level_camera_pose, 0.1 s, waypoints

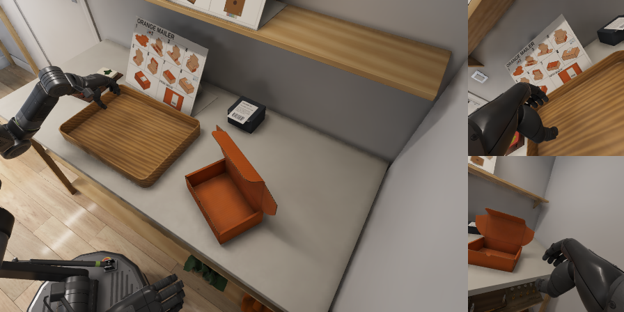R -150 690 178, 33 78 53, 83 -50 23, 42, tips 15 19 124, 21 75 125, 4 76 125, -12 76 122, -27 78 109. L -456 731 849, 10 98 18, -46 21 -86, 57, tips 15 -11 124, 21 -83 125, 4 -83 125, -13 -84 121, -27 -86 109. Base. Camera 894, 1 78 62, 100 -1 0
R462673294533578553583450523042t500500500i500500500m500500500r500500500l500500500 L386683462510598518454521414057t500500500i500500500m500500500r500500500l500500500 B500500500

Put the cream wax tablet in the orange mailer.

R463673295532578553583450523042 L386683462510598518453521414057l500502500 B477537446
